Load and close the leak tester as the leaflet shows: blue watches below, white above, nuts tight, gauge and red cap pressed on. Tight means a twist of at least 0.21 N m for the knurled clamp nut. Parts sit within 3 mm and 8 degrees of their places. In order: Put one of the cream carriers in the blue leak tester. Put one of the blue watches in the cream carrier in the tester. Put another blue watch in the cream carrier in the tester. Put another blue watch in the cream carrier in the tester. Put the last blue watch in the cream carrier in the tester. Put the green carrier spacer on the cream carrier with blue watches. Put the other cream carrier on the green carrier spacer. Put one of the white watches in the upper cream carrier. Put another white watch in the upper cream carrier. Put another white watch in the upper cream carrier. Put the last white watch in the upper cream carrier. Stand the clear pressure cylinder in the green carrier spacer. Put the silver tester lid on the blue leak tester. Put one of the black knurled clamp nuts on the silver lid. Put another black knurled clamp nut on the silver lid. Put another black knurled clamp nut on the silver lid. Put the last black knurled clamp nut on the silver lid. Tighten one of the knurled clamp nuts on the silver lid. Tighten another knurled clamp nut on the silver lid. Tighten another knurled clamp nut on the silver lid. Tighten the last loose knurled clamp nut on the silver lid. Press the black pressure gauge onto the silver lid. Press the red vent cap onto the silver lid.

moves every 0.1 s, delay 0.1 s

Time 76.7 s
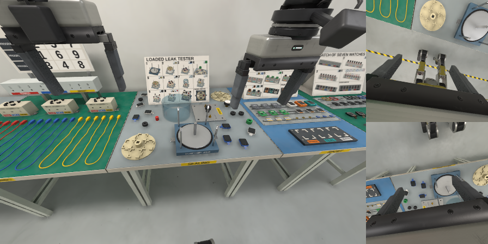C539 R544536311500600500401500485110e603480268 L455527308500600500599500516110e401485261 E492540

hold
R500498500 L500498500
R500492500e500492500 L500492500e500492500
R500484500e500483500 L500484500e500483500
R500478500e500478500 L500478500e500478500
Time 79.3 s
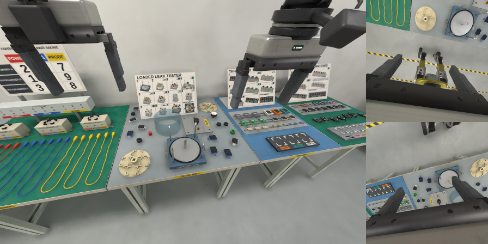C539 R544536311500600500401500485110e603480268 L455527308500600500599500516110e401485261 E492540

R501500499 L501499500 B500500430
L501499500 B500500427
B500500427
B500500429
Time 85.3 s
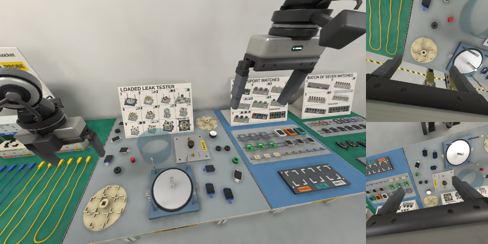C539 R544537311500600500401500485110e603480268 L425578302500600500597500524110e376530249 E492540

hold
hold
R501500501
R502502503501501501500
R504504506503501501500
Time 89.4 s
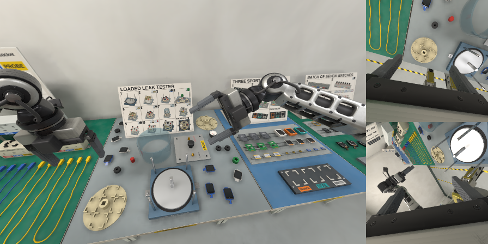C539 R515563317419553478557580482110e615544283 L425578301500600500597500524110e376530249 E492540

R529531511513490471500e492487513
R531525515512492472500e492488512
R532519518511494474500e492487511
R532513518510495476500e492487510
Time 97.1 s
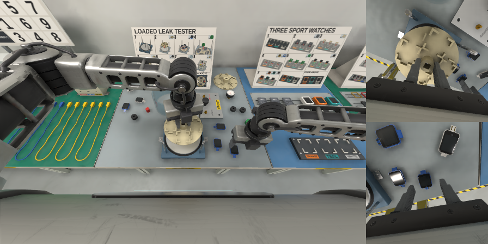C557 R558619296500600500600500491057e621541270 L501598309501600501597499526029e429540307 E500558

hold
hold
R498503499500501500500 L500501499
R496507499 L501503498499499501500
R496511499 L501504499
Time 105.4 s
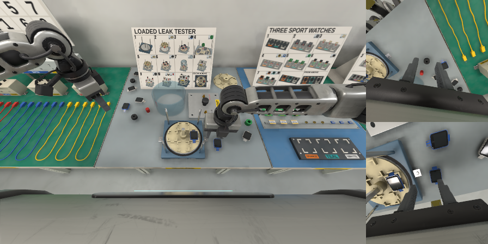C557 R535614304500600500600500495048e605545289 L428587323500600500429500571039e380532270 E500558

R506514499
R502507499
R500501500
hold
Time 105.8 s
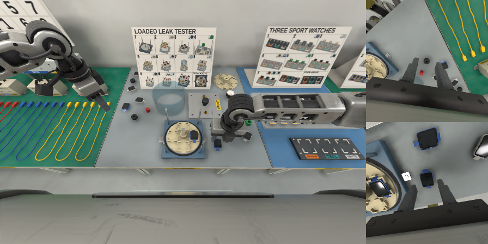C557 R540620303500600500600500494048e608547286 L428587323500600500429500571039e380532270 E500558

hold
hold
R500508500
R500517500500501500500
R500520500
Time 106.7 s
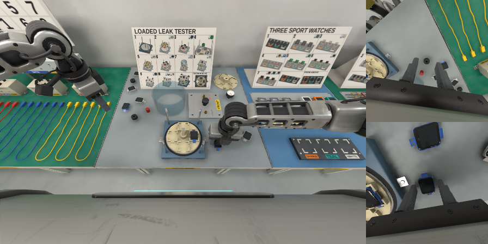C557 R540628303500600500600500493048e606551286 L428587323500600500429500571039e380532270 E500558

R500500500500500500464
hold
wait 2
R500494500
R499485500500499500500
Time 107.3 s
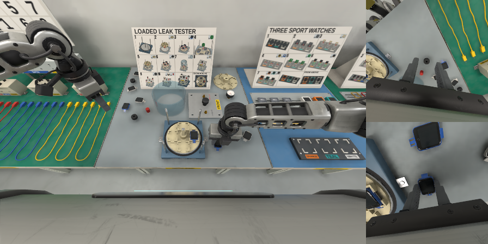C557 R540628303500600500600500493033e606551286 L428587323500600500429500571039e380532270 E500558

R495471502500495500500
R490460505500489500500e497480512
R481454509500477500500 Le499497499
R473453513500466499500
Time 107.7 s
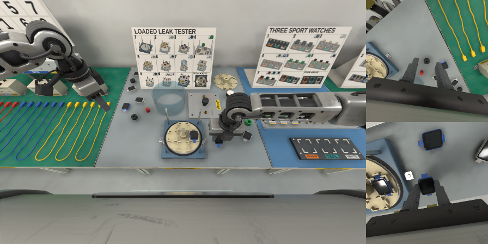C557 R538617304500600500600500501033e606545288 L428587323500600500429500571039e380532270 E500558

R466461516499459499500
R462472517499455500500
R461484518500453500500
R461495518500452500500
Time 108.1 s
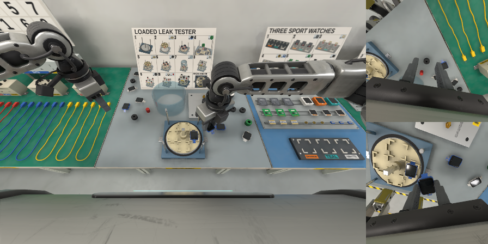C557 R524600311501600499582500557033e594537299 L428587323500600500429500571039e380532270 E500558

R462506518500453501500
R465515517500456501500
R472527513500464501500
R480535509500474500500
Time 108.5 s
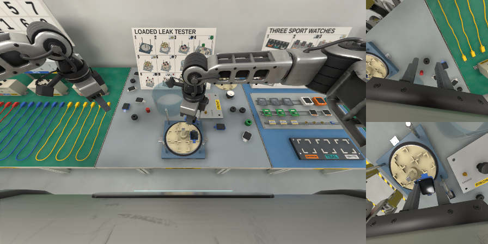C557 R507602318501600499526500597033e577537307 L428587323500600500429500571039e380532270 E500558

R489530505501486500500
R496520502501494501500
R500510501
hold
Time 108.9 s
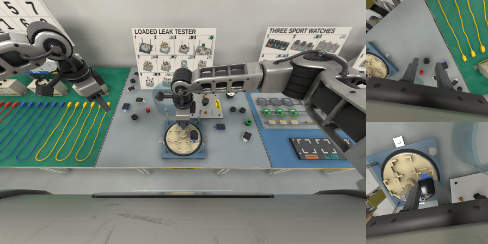C557 R501614321501600500500500600033e570543307 L429587323500600500429500571039e380532270 E500558

R500500500
hold
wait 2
R500505499
R500509498
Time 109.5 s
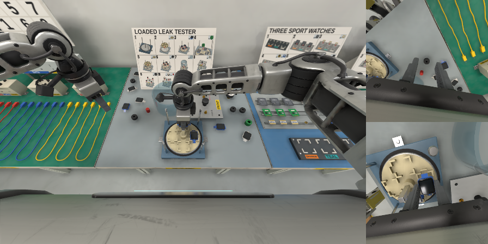C557 R501614321500600500500500600033e570543307 L428587323500600500429500571039e380532270 E500558

R500510499
R500509500
R500508500
R500506500
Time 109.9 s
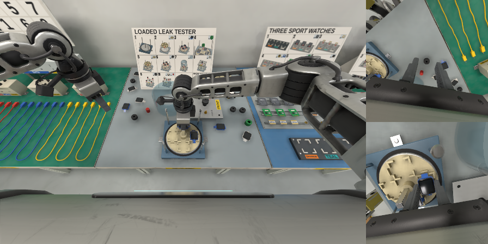C557 R501618321500600500500500600033e570545307 L428587323500600500429500571039e380532270 E500558

R500504500
R500503500
hold
hold
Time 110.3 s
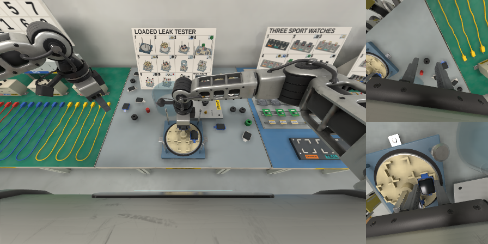C557 R501620321500600500500500600033e569547306 L428587323500600500429500571039e380532270 E500558

R500501500500500500510
R500501500500500500507
hold
hold
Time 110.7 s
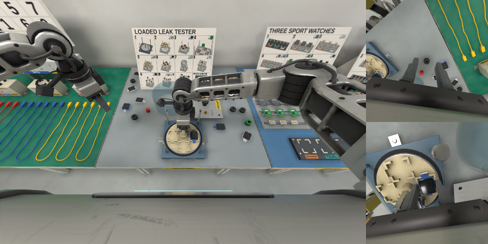C557 R501620321500600500500500600040e569547306 L428587323500600500429500571039e380532270 E500558

R501499500 L500500501500499500500
R501492500 L499502507500495500500
R500482501 L497506516500491500519
R502466501 L494517531500483500500
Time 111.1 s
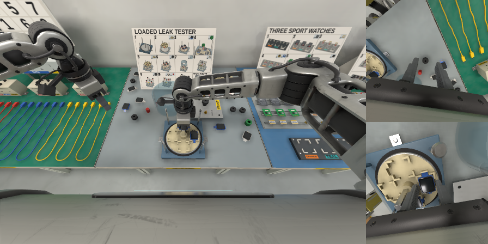C557 R501618321500600500500500600040e570546306 L428588325500600500426500567044e380532270 E500558

R506453501 L491529545500474500500
R519448502500501500500 L491539553501470500500
R535452504500501500518 L490545555501469500500
R550472506500501500500 L492547547501473500500
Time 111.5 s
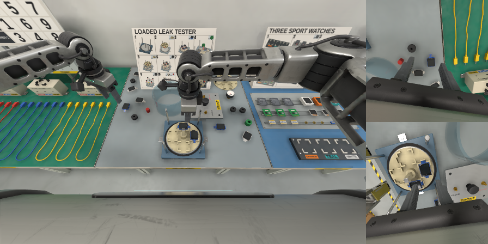C557 R508598321500600501501499600040e576536307 L424602345500600499406500534058e388537281 E500558

R559497506499502499500 L494544535501479500500
R563523506 L496533521501488500500
R562542506499502500500 L498521509501495501500
R553549505e531515475 L499511503
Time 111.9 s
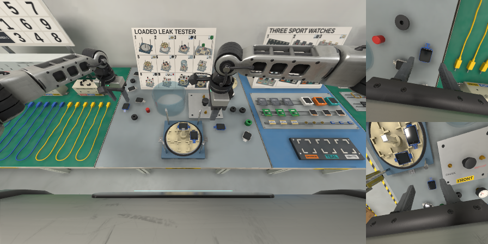C557 R533600324500600500503500600058e596533299 L422618358501600499400501508058e400546291 E500558

R541547504e519513482 L500504501501500500500e499499500
R524536503
R510523501
R503511500
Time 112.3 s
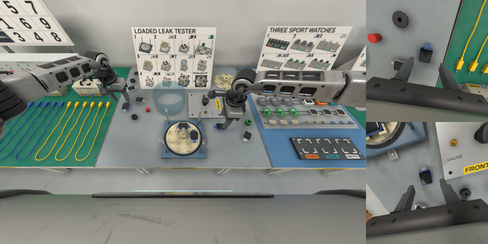C557 R548617326500600499504501600058e606539290 L422619358500600500400500508058e401546291 E500558

R500504500
hold
hold
hold
R498503499501501500500
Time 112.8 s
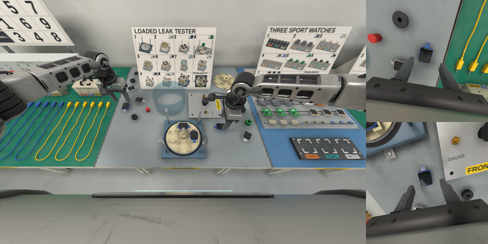C557 R548619326500600500504500600058e606540290 L422619358500600500400500508058e401546291 E500558

R497507498
R497511498500501500500
R498514499
R499515499
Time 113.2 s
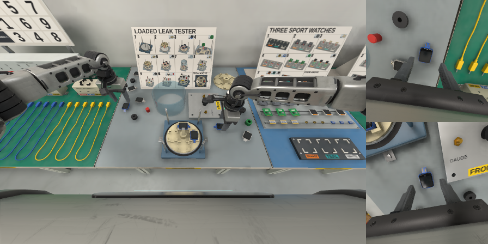C557 R547622325500600500505500600058e605542290 L422619358500600500400500508058e401546291 E500558

R500513500
R500509500
R500505500500500500460
R500501500500500500460
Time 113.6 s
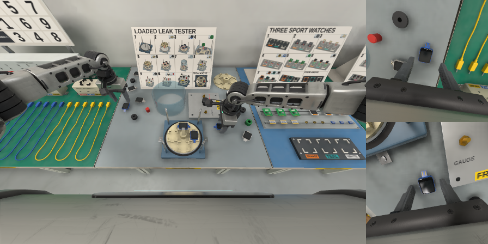C557 R547628325500600500505500600058e604545291 L422619358500600500400500508058e401546291 E500558

R500500500500500500460
R501500500500500500490
R501500500500500500490
R500500500500500500490
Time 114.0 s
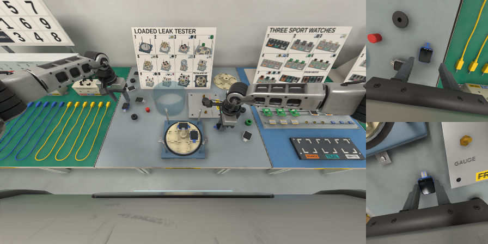C557 R547628325500600500505500600033e604545291 L422619358500600500400500508058e401546291 E500558

hold
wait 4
R500493500
R499484499
R494471497
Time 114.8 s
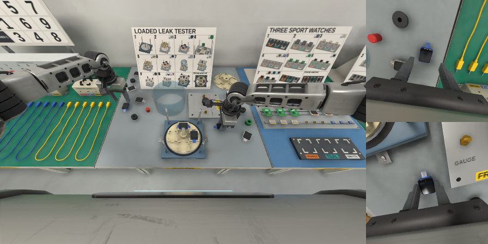C557 R547627325500600500505500600033e604544290 L422619358500600500400500508058e401546291 E500558

R487460492
R475453485500499500500
R464452479e487480515
R455458474
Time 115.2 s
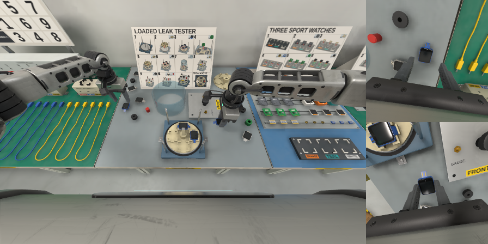C557 R541611321500600501505499600033e604538292 L422619358500600500400500508058e401546291 E500558

R451468471499499500500
R451482470499498500500
R452495470500498500500
R454508472
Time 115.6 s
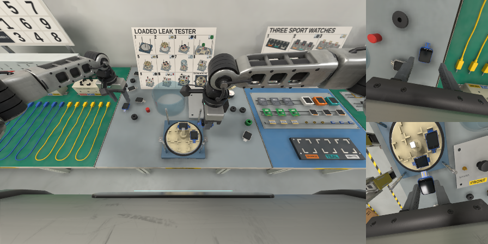C557 R521597309500600500503500600033e592534301 L422620358500600500400500508058e401546291 E500558

R459519475500499500500
R471530483
R483536490
R492530495
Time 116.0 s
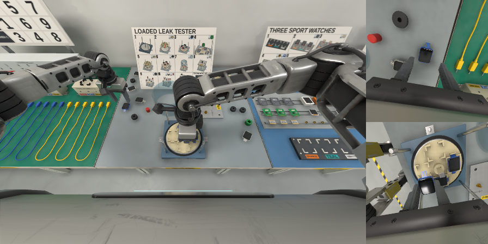C557 R504604299501600501502499600033e574540307 L422620358500600500400500508058e401546291 E500558

R498519498
R500509500
R500503501
hold
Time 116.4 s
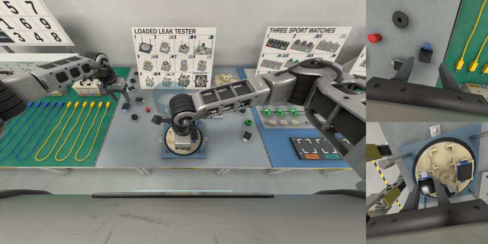C557 R501614297501600501502499600033e571546306 L422620358500600500400500508058e401546291 E500558

hold
hold
R501505500500499500500 L502503498
R501509500 L503507496
R501510500499499501500 L503511496
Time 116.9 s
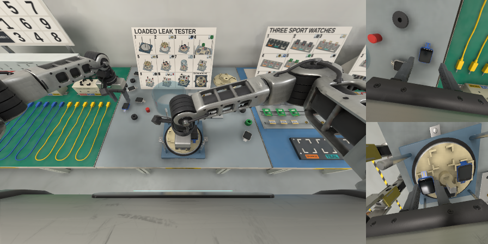C557 R501615297501600501501499600033e571546306 L422620358500600500400500508058e401546291 E500558

R500509500 L502514498
R500508501 L501515499
R500506500 L500514500
R500504500 L500509500
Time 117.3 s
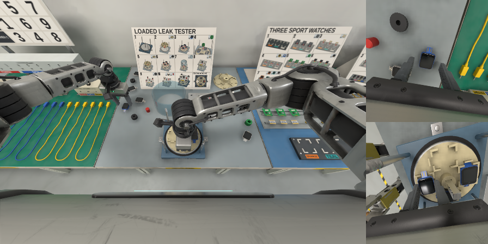C557 R502619297500600500500500600033e572548305 L423626357500600500400500508058e402548291 E500558

R500503500 L500504500500500500460
L500501500500500500460
L500501500500500500460
L500500500500500500490
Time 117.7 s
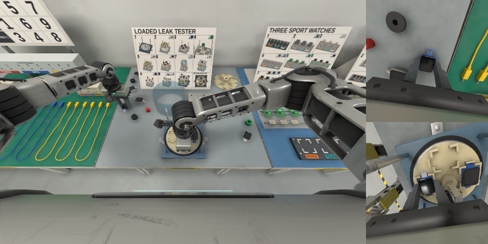C557 R502620297500600500500500600033e572549305 L423628357500600500400500508033e403550291 E500558

L500500500500500500490
L500500500500500500490
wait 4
R500500500500500500510
R500500500500500500507
hold
hold
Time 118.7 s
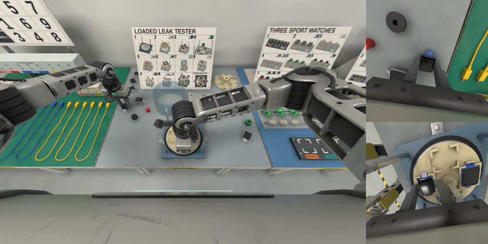C557 R502620297500600500500500600040e572549305 L423628356500600500400500508033e403550291 E500558

R500496500 L500496500
R500489500 L500489500
R502475501 L502476498500503500500
R506460503500499500500 L507462495500510500500
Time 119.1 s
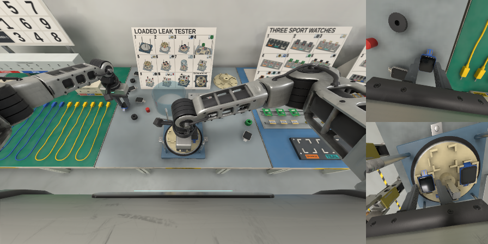C557 R502616297500600500500500600040e572548305 L423625356500600500400500508033e402549291 E500558

R518451507500496500500 L516452489500520500500
R532449513500494500500 L525448482500532500500
R545456518500492499514 L532449477499542500500
R553468522500489499500 L536452474499548500500
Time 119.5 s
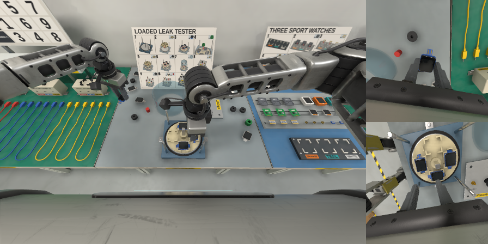C557 R512595302499600500494499600040e582536305 L431604351500600501410500544033e396540289 E500558

R557481524499488500500 L538462473499551500500
R558492524499489500500e547489468 L539476472499551500500
R558499524500489500500e541493466 L539489472499551500500
R558502524500489499500e535494467 L539497473499551500500
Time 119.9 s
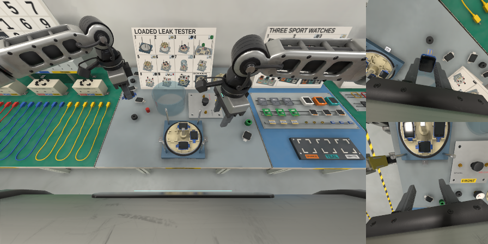C557 R537589312499600500477500597054e604529294 L448590339500600500466500594033e395534289 E500558

R558509524500489499500 L538500473499551500500
R557519524500488500500 L538500473499550500500
R558531523500488500500 L538500473500550500500e516496513
R558542524501489499500 L538501473500550500500e519497514
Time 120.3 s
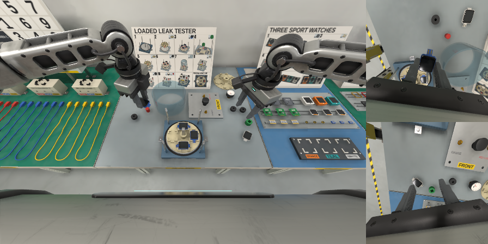C557 R562594323499600500460500592054e617528280 L465589327499600500541500591033e400534293 E500558

R551547521501490499500 L538502473499550500500
R541548517500491499500 L538505473499550500500
R528541512500494500500 L535515475499547500500
R513529506501497500500 L530529479500540500500
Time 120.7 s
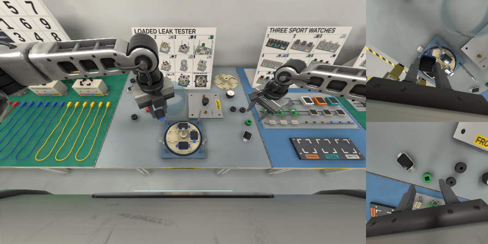C557 R583614331500600499448501585054e620534275 L481591315499600500593501537033e410534300 E500558

R503517502 L522538485500529499500
R500507501 L512542491500517499500
L505538496500507499500
L502527499500502500500
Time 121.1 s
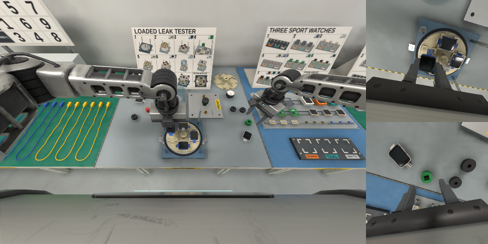C557 R585621332500600500447500585054e619537275 L489608309499600500600501500033e418542303 E500558

L500515500
L499506500
hold
hold
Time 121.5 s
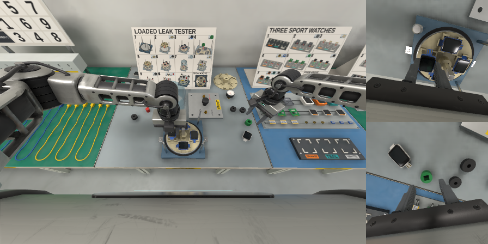C557 R585620332500600500447500585054e619537275 L490614309499600500600501499033e419546302 E500558

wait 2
R496503498 L501505501500499499500
R494508496 L501510501
R495512497 L500511500
R497514498 L500509500
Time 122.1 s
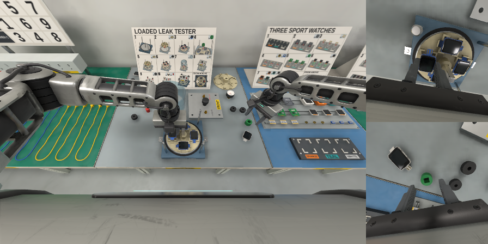C557 R583622331500600500447500585054e619537276 L490616309500600500600500500033e419547302 E500558

R498515499 L500507500
R499514500 L500506500
R500510500 L500505500
R501505500500500500460 L500503500
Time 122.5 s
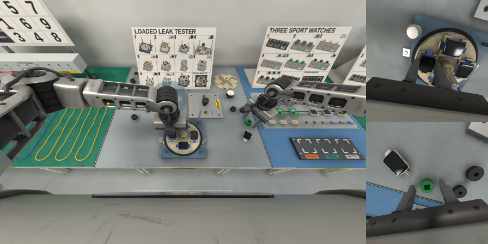C557 R582628331500600500447500585054e617540277 L490619309500600500600500500033e420549301 E500558

R500502500500500500460 L500503500
R500500500500500500460
R500500499499500500472
hold
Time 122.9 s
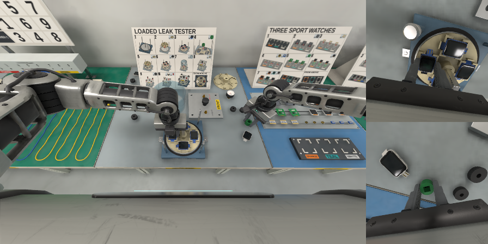C557 R583630331500600500447500585028e617541277 L490620309500600500600500500033e420549301 E500558

hold
L500500500500500500510
L500500500500500500507
hold
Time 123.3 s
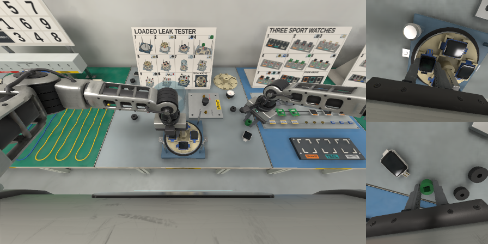C557 R583630331500600499447500585028e617541277 L490620309500600500600500500043e420549301 E500558

hold
R500498500 L500499500
R500491500 L500493500
R498482500501499500500 L499484500500499500500
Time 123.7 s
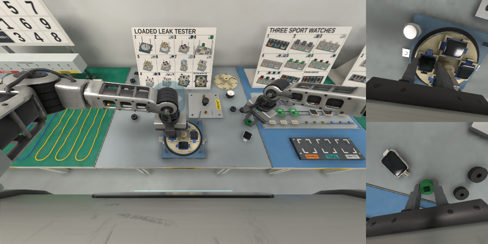C557 R583629331500600499447501585028e617541277 L490620309500600500600500500040e420549301 E500558

R490466498500496500500 L495470501500494500500
R479453495500492500500 L488458503500486500500
R462450490500487500500e499481506 L476451505500474500500
R448455486499482500500 L466450507500464500500
